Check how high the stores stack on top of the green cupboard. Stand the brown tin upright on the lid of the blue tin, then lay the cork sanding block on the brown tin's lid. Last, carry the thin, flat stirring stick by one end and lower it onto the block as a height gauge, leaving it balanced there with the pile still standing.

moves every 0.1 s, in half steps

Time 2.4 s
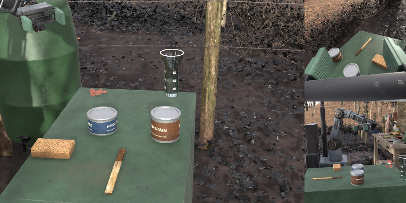C524 R422585587558507419418508443094e349554561

hold
R511508499
R530520498
R555536498501500502500
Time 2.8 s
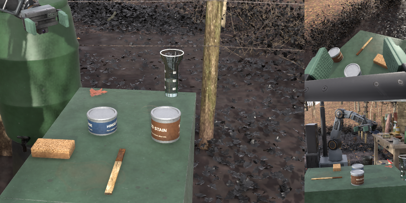C524 R426587587557507418418508443094e351554562

R574550497503500505500
R585560494505502506500
R590564494507502506500
R592564494508502509500
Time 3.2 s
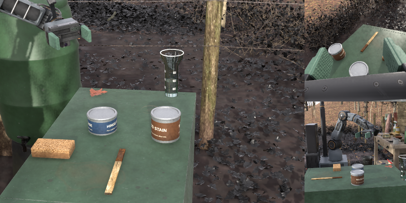C524 R444599586556513418417506445094e361559569

R589564495508500509500
R589564495508500509500
R591564496506502508500
R592564494507502506500
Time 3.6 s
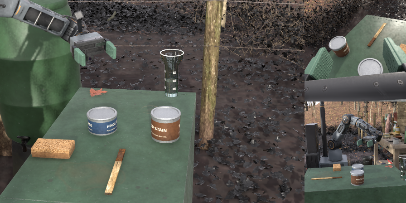C524 R462613585553520418416504447094e374567575

R592566494508500507500
R591564496508500509500
R591564496506502508500
R590566494507502506500
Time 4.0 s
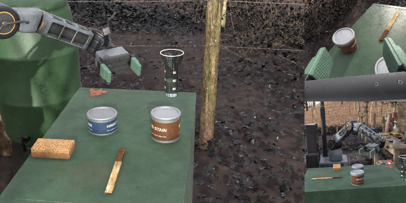C524 R481626584550527418414502448094e389580580

R589566489508502507500
R583568481508500507500
R575572472507500506500
R561566464
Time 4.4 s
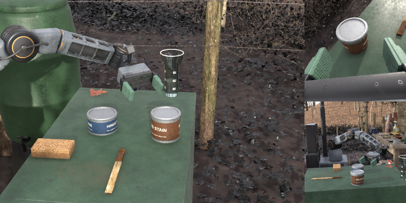C524 R497641579548533419414500450094e401598580

R547558462501500502500
R533544468
R521534473
R512520483
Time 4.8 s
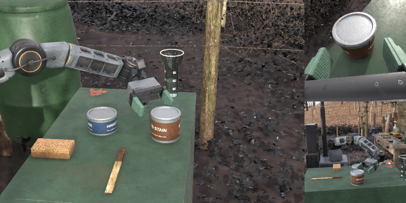C524 R504649573547534419414500450094e407608578

hold
hold
R499500502
hold
R504506493
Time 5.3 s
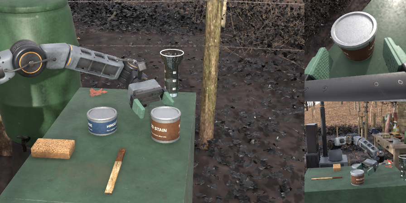C524 R504650572548534419414500449094e407609577

R510512480
R515518471
R517518470
R517516472
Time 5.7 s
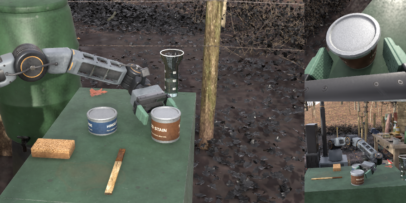C524 R507653566547534419414500450094e409611575

R516512474
R513508477
R511508478
R508506486
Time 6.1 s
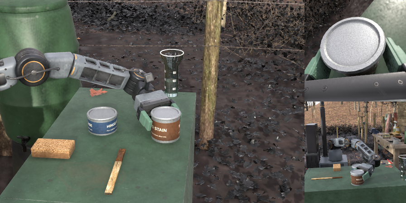C524 R510656562547534419414500450094e410614573

R504502495
hold
R500500500500500500477
R500500500
hold
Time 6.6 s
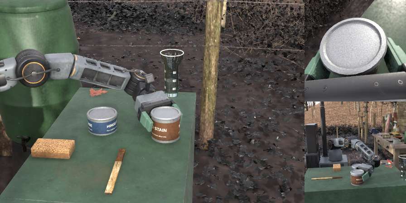C524 R510656561547534419414500449094e411615572

hold
hold
hold
hold
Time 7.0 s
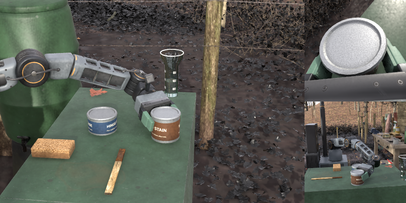C524 R510656561547534419414500449085e411615572

hold
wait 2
R491484502
R480466504500498500500
R470446508500494500500
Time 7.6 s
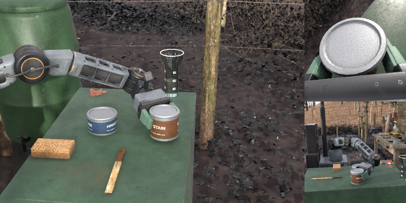C524 R508653562548534419414500449085e409609572

R464440510500488500500
R454434513500480500500
R443432516500474500500
R432438519500470500500
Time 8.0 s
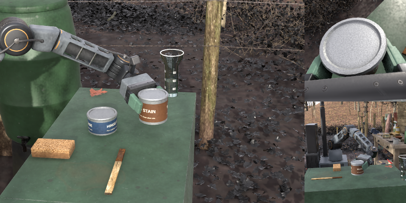C524 R499640564559534427422500438085e399587571

R420450522500466500500
R409468525500466500500
R402486527500466500500
R406504528499466502500
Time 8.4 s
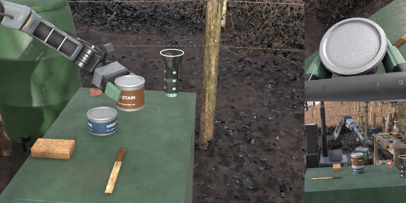C524 R481633569575534443440501420085e381567566

R411512525499468502500
R425516519500476500500
R443518516500486500500
R459518511500494500500
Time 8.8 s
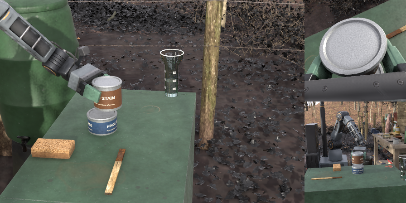C524 R465636574584535458455500411085e370560563

R470514508
R484508504
hold
R500500500
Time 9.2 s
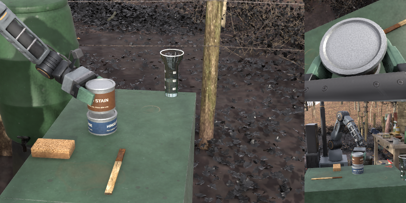C524 R461638575584535458456500410085e369560564

hold
hold
R500508500
R500518500
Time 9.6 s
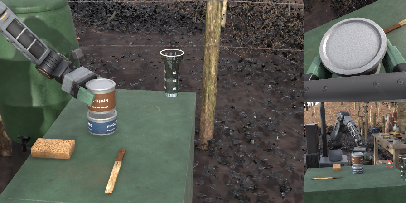C524 R461638575584535458456500410085e369560564

R500522500
R500516500
R500508500
hold
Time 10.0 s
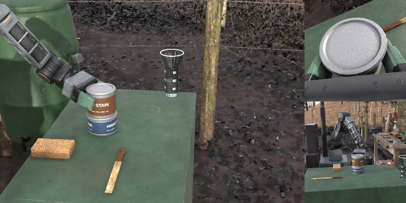C524 R461641575584534458456500410085e371561565

hold
R500504500500500500510
hold
hold
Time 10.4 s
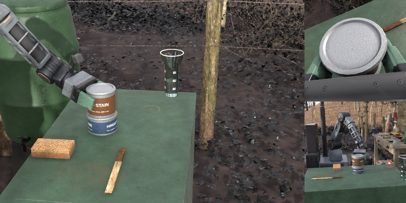C524 R461641575584534458456500410085e371561565

hold
hold
hold
hold
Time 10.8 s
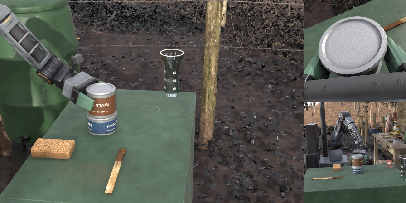C524 R461642575584534458456500410094e371561565

hold
R483490507
R464478516
R444466525
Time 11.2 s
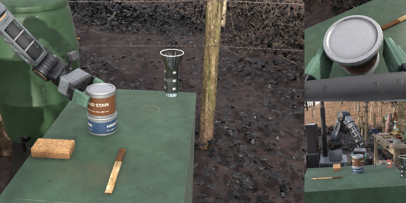C524 R456639577584534458456500410094e368560565

R436458527501498504500
R441442509507494512500
R452430486510492522500
R467430463513490527500
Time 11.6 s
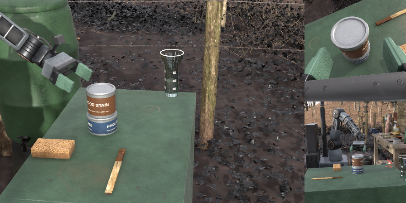C524 R445627577582545464460500409094e353553556

R477446451512488529500
R482478436512488531500
R479512425512488531500
R479540425509488532500
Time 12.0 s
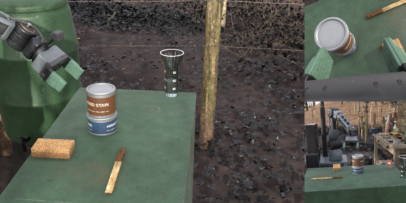C524 R441624563573564476468501405094e338551545

R478554433507488531497
R484558443508488528500
R485554452507490525500
R486550456505490525500
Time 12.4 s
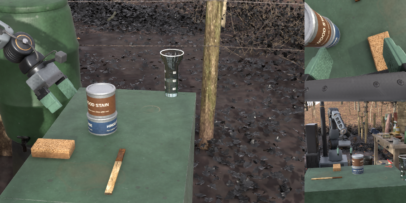C524 R437636552560579485475500403091e336551544

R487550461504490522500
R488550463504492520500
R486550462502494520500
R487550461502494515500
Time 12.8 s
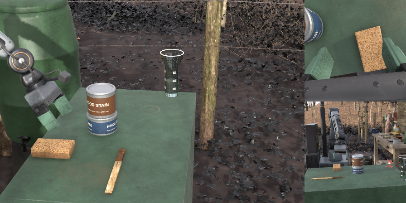C524 R435646544549587490481500402091e342551545

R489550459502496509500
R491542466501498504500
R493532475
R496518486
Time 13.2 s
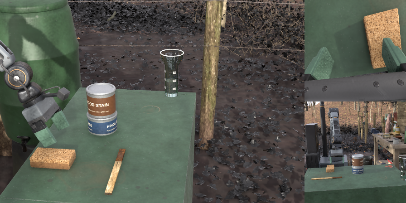C524 R433654537546588492482500402091e348552545

hold
hold
hold
R489478501
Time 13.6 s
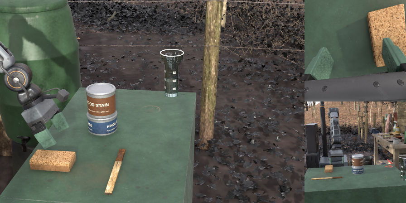C524 R433654537546588492482500402091e348552544

R479458500498500499500
R481450494492500491500
R489456486488498486500
R499470481484498483500
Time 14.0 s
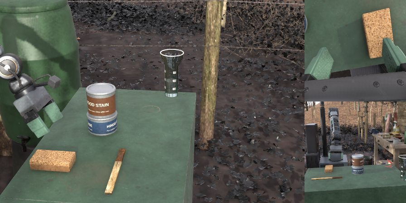C524 R430645535552584487483495402091e337551545

R504482480484498483500
R510490482486498483500
R510492482490496484500
R510494482493494488500
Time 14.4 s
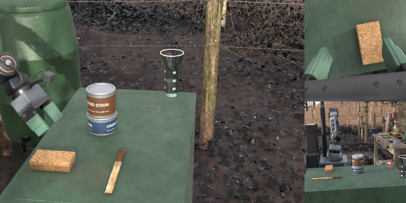C524 R431643531562576481484489402091e334551545

R512496483497494489500
R515498479503496490500
R517498472509498492500
R521498465514498494500
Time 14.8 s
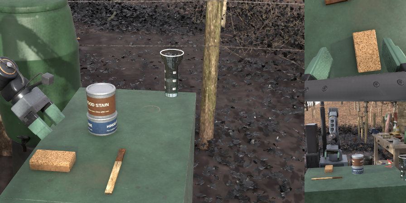C524 R434642526567573485486493401091e336551545

R522500463518498497500
R517504472513496504500
R507510483507494511500
R502516492504492516500
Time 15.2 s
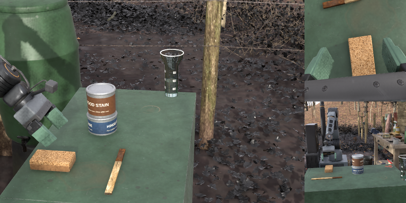C524 R437644521565576494490501401091e342551544

R499520496501492517500
R499528496499494516500
R499536498499496516500
R499540498
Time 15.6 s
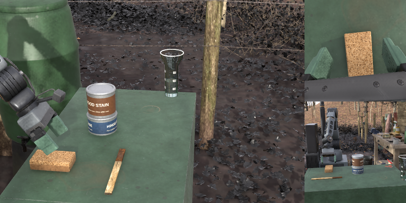C524 R437650521556583497494500400091e348552542

R501536498499498504500
R498522499
hold
hold
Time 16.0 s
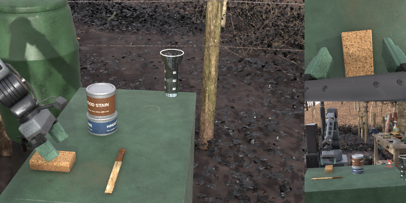C524 R437654521555583497494500400091e352553541

R500500500
hold
hold
R496512501500500500497
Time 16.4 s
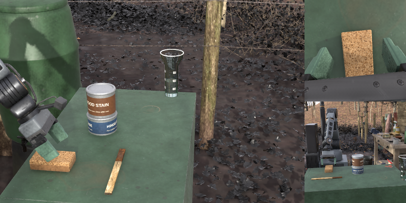C524 R437654521555583497494500400091e352553541

R494526500500500500494
R494534500
R496532499500500500491
R498528499
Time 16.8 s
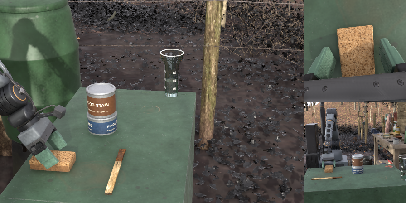C524 R436661520555583497494500400082e356553539

R500522500
R500514500
hold
hold
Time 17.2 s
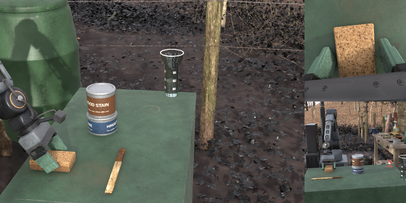C524 R436663520555583497494500400082e359554538

R500498500500500500473
hold
hold
hold
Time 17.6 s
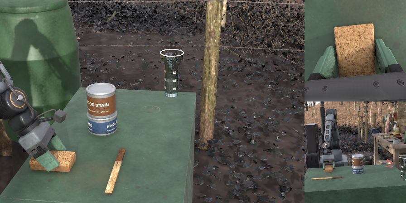C524 R436663520555583497494500400064e359554538

hold
hold
hold
R500500500500500500492
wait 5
R499490502
R499478502
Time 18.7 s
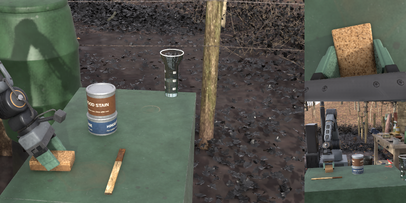C524 R436662520555583497494500400061e358554538

R501470502
R502468501
R502464501500498500500
R501458502500494500500
